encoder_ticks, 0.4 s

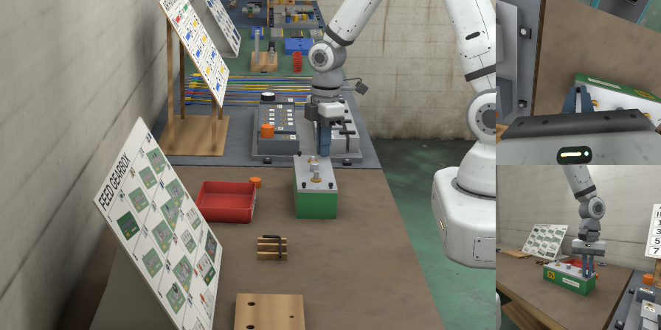R joints 26 19 129 0 32 128, 414 -175 83, 0 0 -100, -44 90 0, 8. Torso joints 525. Base. Camera 408 1660 672, 9 -94 -33, -99 -10 1
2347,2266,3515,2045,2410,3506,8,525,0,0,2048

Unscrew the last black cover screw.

2348,2265,3515,2047,2411,2870,0,525,0,0,2048
